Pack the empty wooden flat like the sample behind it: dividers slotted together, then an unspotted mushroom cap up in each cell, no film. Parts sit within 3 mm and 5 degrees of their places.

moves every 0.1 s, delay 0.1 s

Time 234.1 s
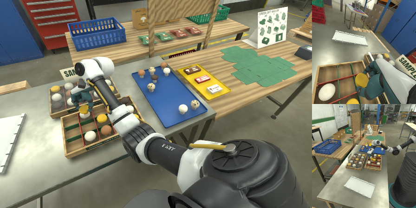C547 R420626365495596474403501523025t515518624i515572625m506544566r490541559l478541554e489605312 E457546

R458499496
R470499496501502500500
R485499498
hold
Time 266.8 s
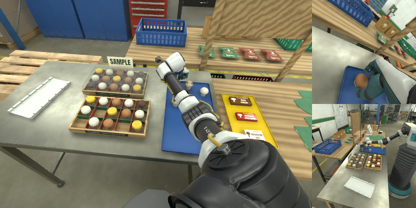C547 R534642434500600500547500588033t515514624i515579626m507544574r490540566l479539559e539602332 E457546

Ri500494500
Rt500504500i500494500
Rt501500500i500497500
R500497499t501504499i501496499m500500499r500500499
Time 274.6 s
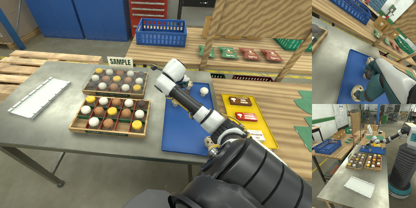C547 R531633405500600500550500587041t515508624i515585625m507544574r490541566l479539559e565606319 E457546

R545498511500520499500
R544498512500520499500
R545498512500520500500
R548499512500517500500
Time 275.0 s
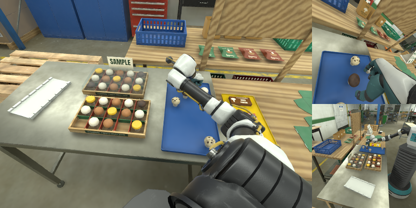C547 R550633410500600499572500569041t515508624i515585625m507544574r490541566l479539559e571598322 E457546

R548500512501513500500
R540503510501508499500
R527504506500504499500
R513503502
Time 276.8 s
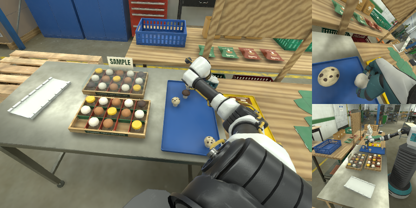C547 R572642417500600500585500553030t515515624i515576625m507544574r490541566l479539559e572596324 E457546

Rt500504500i500495500
Rt500501500i500498500
R499492499t501506499i501495499m500500499r500500499l500500499
R499481499m500500497r500500497l501500497
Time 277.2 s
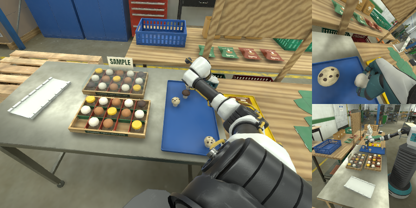C547 R572642417500600500585500553027t515517624i515573626m507544574r490541566l479539559e572596324 E457546

R495470497t501507499i501493499
R487462492500498500500m500500497r500500497
R474466487500494500500m500500497r500500497l500501498
R462478483500488500500m500500497
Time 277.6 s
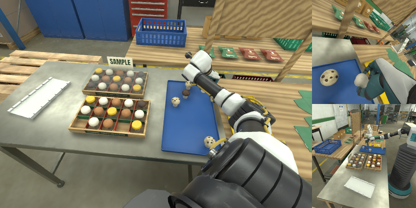C547 R570633416500600500584500554025t515518624i515572625m507544571r490541563l479539557e576590324 E457546

R455492480500483500500
R455496481500481500500m500500498r499501498l500501498
R457498482499480500500
R458499482499480500500
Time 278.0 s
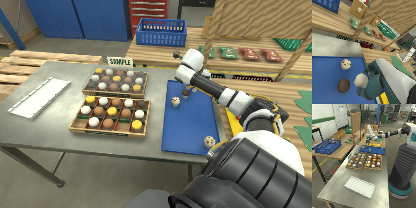C547 R553627409501600501571499571024t515518624i515572625m507544568r490541560l479540555e581587323 E457546

R458499482500480500500
R458499481500480501500
R459498481500480501500
R459498479500480500500
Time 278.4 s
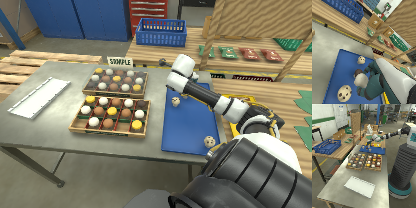C547 R536627402500600501548499588024t515518624i515572625m507544567r490541559l478541553e579592320 E457546

R460498479500480500500
R459499478500480500500
R460499478500480500500
R460499477499480500500
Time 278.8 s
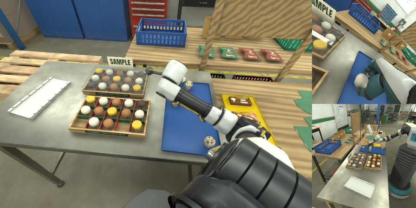C547 R520627393500600501521499598024t515518624i515572625m507544567r490541559l478541553e572603317 E457546

R460499476499480500500
R460499476500480500500
R461499476500480500500
R461499476500480500500
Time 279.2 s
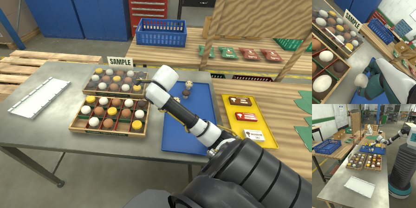C547 R504627384500600500493500600024t515518624i515572625m507544567r490541559l478541553e560615311 E457546

R462499475500480500500
R462498475500480500500
R462499474500480500500
R462498474500480500500
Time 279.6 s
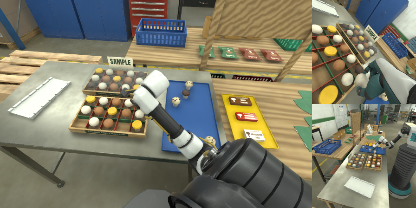C547 R489627374501600500465500594024t515518624i515572625m507544567r490541559l478541553e543625304 E457546

R461499473500481500500
R459498472500483500500
R462499473499487500500
R470498478500492500500
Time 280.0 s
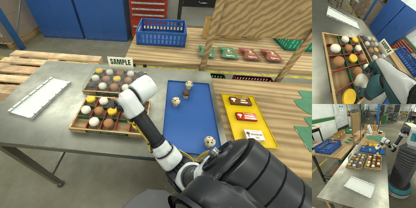C547 R473627363501600501441500581024t515518624i515572625m507544567r490541559l478541553e523629294 E457546

R482499486
R493499494
R499499498
hold
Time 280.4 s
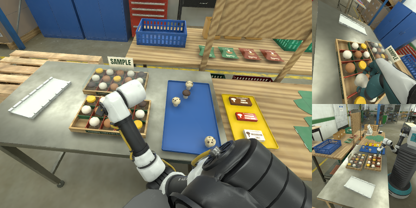C547 R465627357501600501436500577024t515518624i515572625m507544567r490541559l478541553e511629287 E457546

hold
hold
hold
hold
R500508499
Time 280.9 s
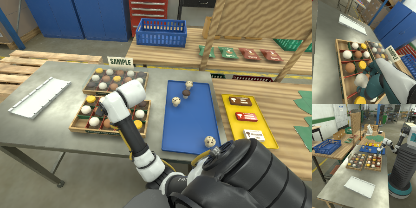C547 R465627357500600501436500577024t515518624i515572625m507544567r490541559l478541553e511629286 E457546

R500519499
R500527498
R499528498
R499524498
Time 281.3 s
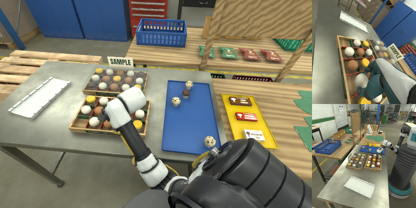C547 R465636357501600500436500577024t515518624i515572625m507544567r490541559l478541553e514630283 E457546

R500516499
R500506499
R500501499
hold
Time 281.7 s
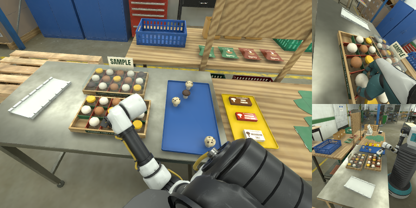C547 R464642357500600501436500577024t515518624i516572625m507544567r490541559l478541553e517632280 E457546

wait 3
Rt500504500i500496499
R499500499t500501500i500499500
R499499499t500499500i500501500
R500496499t500497500i500504500
R501486500t500495500i500505500
R504477504t500489500i500513500m500500503r500500502l500499502
R516476515500498500500t500493500i500511500m500500505l501498503
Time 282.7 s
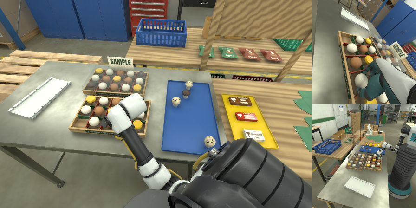C547 R465640357500600501436500577029t515515624i515575625m507544567r490541559l478541553e516631281 E457546

R530481527500495500500i500507500m500500506
R537490533500492500500r500500502l501499503
R538496533500490500500m499500503r500500502
R536498531500488500500r500500502
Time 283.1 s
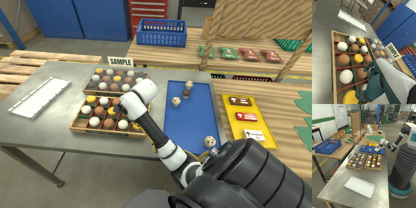C547 R475633367501600501431500572041t515508624i515585625m507544573r490541561l479539556e535628299 E457546

R536498530500488500500r500500502l500500502
R538498530499487500500r500500502
R541498531499487501500
R544498533500486501500r500499501
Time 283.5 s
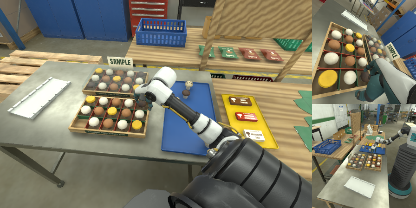C547 R490633380501600500419501559041t515508624i515585625m506544574r490541564l479539559e566609315 E457546

R546498532500486501500r500499501
R548498531500486500500
R549497529500486500500
R549497527500486500500
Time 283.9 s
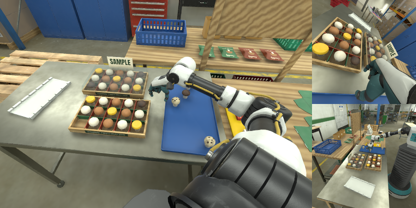C547 R509633393501600500409501542041t515508624i515585625m506544574r490540566l479539559e583583324 E457546

R549497525500486501500
R550499524500486500500
R549500523500488500500
R543502519500490500500
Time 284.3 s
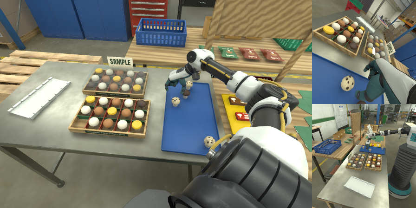C547 R530633405500600500403500524041t515508624i515585625m506544574r490540566l479539559e581577327 E457546

R532505513500494500500
R519506506
R509503501
hold
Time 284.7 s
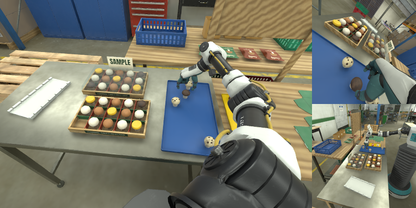C547 R544635412499600500401499514041t515508624i515585625m506544574r490540566l479539559e572581332 E457546

R499498498500500499500
R499498498
hold
hold
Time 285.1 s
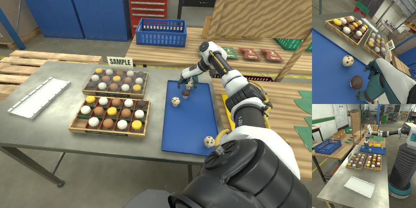C547 R544635412500600500401500514041t515508624i515585625m506544574r490540566l479539559e571581333 E457546

hold
hold
hold
R499497497
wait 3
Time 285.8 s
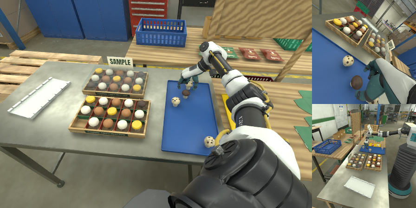C547 R544635412500600500401500514041t515508624i515585625m506544574r490540566l479539559e572581332 E457546

R499508496t500505500i500495500
R498518495
R499519496t500505500
R499511498t500504500i500495500
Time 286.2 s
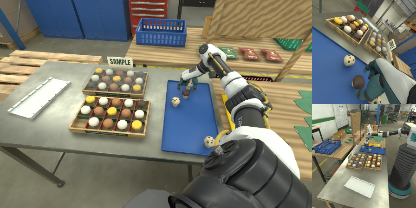C547 R544639412500600500401500514036t515511624i515581625m506544574r490540566l479539559e571583332 E457546

R499504498t500503500i500495500
Rt500503500i500495500
Rt500504500i500495500
Rt500504500i499495500
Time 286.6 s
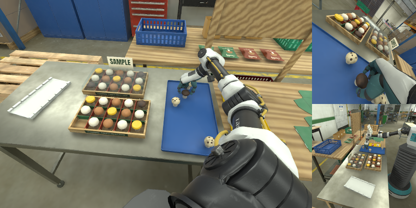C547 R544643411500600500401500514030t515515624i515576626m506544574r490540566l479539559e570585332 E457546

Rt500504500i499495500
R500495498t500502500i500496500
R499487498t500505500i501494499m500500497r500500498l501501498
R498476497r500500497
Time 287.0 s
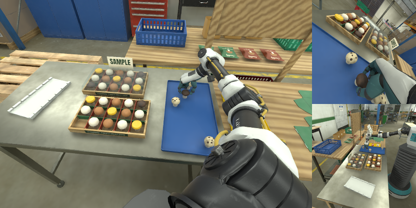C547 R544642411500600500401500514027t515517624i515574626m506543574r490540566l479539559e570584332 E457546

R491466494t501508499i501493499m500500497l501500497
R481462490500499500500m500500497r500500497l500500498
R465472485500496500500m500500497r500500497l500500498
R453485480500494500500i500493499m501500497l500501498
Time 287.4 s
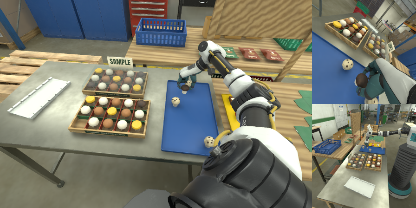C547 R540631410500600500401500514025t515518625i515573626m506544570r490540563l479539557e576579331 E457546

R446495478500493501500t500506499m500500497r500501498l500501498
R445498478500492501500
R446499478500491500500
R446498478500491500500
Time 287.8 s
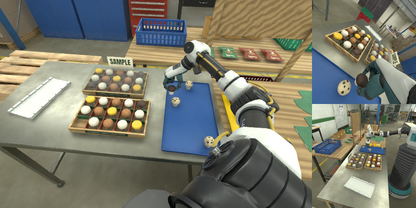C547 R520627402500600500400500504025t515518624i515572626m506544567r490541560l478540554e574583330 E457546

R446498479500491500500
R445498478500491501500
R445499478500491500500
R446498478500492500500
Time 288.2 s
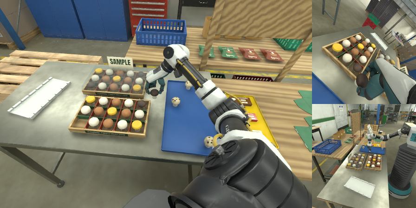C547 R498627393500600500400500491025t515518624i515572626m506544566r490541560l478540554e559596330 E457546

R445498478500492500500
R446498478500491500500
R447498479500491500500
R446498478500491500500
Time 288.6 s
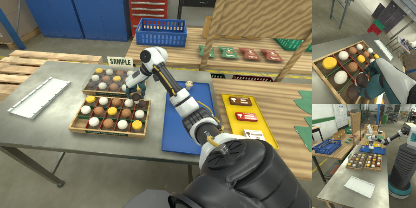C547 R476628385500600500402500479025t515518624i515572626m506544566r490541560l478540554e537606329 E457546

R447498478501491500500
R446498478500491500500
R446498478500491500500
R445498478500491500500
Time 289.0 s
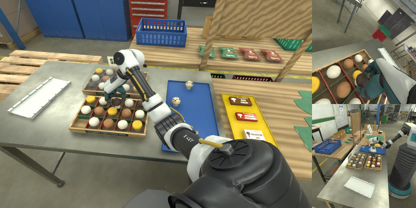C547 R454627376500600500406500466025t515518624i515572626m506544566r490541560l478540554e513608324 E457546

R446498478501492500500
R447498478501492500500
R448498478501493500500
R451498480500494500500
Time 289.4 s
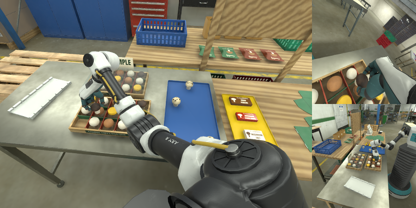C547 R431628367500600500411500455025t515518624i515572626m506544566r490541560l478540554e493602318 E457546

R460498484
R473498488
R486498493501500501500
hold
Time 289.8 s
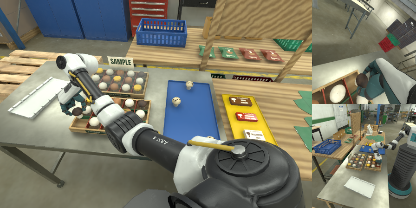C547 R415628361501600500413501450025t515518624i515572626m506544566r490541560l478540554e481594315 E457546

hold
hold
hold
hold
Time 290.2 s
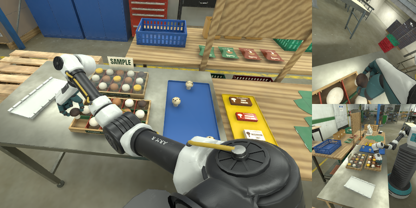C547 R414627361500600500413500450025t515518624i515572626m506544566r490541560l478540554e480594314 E457546

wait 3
R501499499
hold
hold
R500498499
hold
R500499499t499506499i501494499r500501499
R501508498
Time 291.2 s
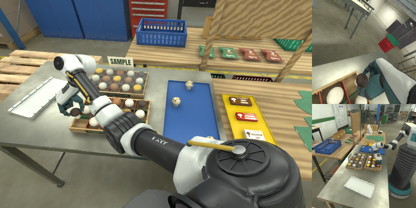C547 R414628361500600500413500450025t515518624i515572626m506544566r490541560l478540554e480594314 E457546

R502517498
R503526497
R502528498
R501524498
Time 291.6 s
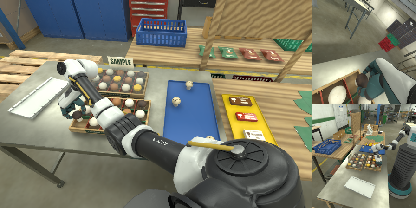C547 R415634361500600500413500450025t513518624i515572626m506544566r490542559l478540554e481596314 E457546

R500515499
R500506499
hold
Rt502506500
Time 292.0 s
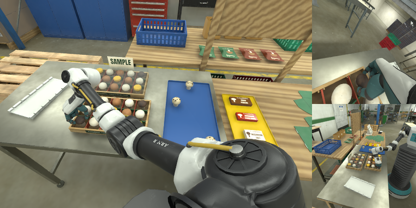C547 R415642361500600500413500450025t513518624i515572626m506544566r490542559l478540554e482598313 E457546

R500498498
hold
hold
R500499498t500505499i500496499
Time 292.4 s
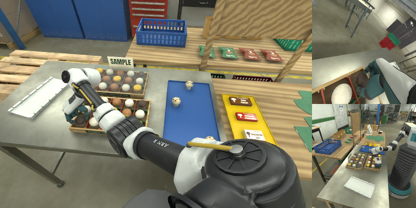C547 R415642361500600500413500450025t514518625i515572625m506544566r490542559l478540554e482598313 E457546

Rt500502500i500498500
Rt500499500i500501500
R500496499t500497500i500503500
R500487499t500495500i500505500
R501475500t501488500i501514500m500500504r500499503l500500502
R504463503t501492500i500511500m500500506r500498503l500500503
R509457507t501496500i500507500m500500506r500498504
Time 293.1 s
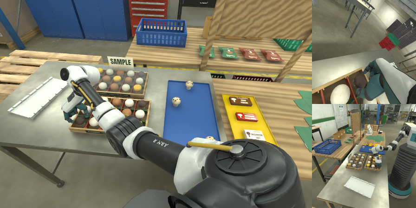C547 R415638361500600500413500450034t514512625i515579626m506543567r490542559l478540554e482597313 E457546

R519459516m500500504r500499503
R528466524l500500502
R535474531r500500502
R536481533m500500501r500500502
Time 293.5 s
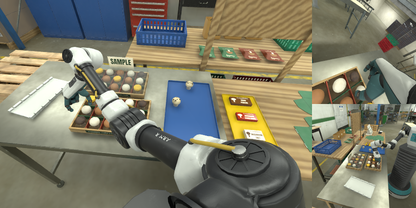C547 R422622368500600501413500450041t515508625i515586626m506543573r490540564l478540557e485594320 E457546

R537487533
R537489534l501499501
R538493533
R535495530
